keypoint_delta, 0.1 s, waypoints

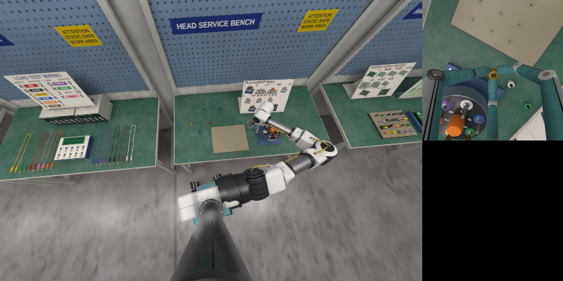R 329 1030 492, -1 100 0, -7 0 100, 10, tips 0 -11 199, 11 7 199, -9 5 199. Base. Camera 1180, 0 93 36, 100 1 0

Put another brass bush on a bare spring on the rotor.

R606479540501501511504501492t500506499i490494496m510496496 B500500500
